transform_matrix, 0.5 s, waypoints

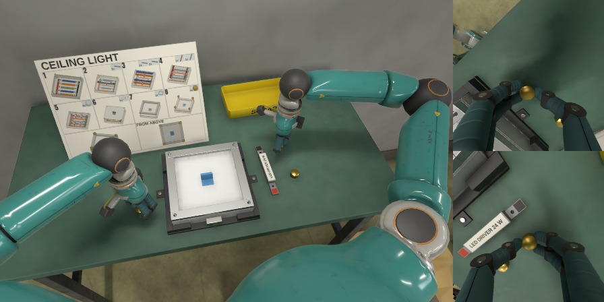R 479 -213 40, 0 -1 -100, 69 -72 0, 16, tips 0 -17 146, 12 17 147, -12 14 146. L 454 220 33, 0 0 -100, 81 58 0, 16, tips 0 17 145, 12 -16 146, -12 -16 147. Base. Camera 65 158 738, 53 -25 -81, -41 -91 1
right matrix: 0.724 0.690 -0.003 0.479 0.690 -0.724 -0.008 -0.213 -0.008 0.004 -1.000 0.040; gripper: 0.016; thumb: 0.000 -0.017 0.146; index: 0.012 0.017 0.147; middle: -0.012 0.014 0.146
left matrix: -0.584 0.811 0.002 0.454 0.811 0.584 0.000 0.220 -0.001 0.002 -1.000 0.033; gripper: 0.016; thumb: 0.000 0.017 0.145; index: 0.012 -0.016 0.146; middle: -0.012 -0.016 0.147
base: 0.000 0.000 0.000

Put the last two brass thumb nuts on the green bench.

right matrix: 0.826 0.563 -0.003 0.479 0.563 -0.826 -0.007 -0.214 -0.006 0.004 -1.000 0.015; gripper: 0.001; thumb: 0.000 -0.010 0.143; index: 0.012 0.009 0.144; middle: -0.012 0.011 0.146
left matrix: -0.556 0.831 0.001 0.454 0.831 0.556 -0.002 0.220 -0.002 0.000 -1.000 0.015; gripper: 0.000; thumb: 0.000 0.008 0.142; index: 0.012 -0.009 0.144; middle: -0.012 -0.008 0.144
base: -0.001 0.001 0.000
